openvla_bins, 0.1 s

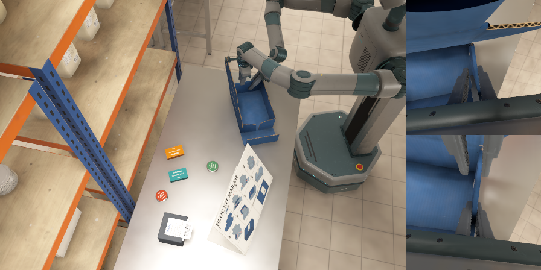R 265 -271 1997, -45 53 72, -17 -84 52, 9. L 209 -293 1924, 3 41 91, -17 -90 40, 21. Base. Camera 1626, -5 -51 -86

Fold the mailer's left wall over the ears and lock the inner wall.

128 128 128 128 128 128 13 133 140 113 131 126 129 86 128 128 128
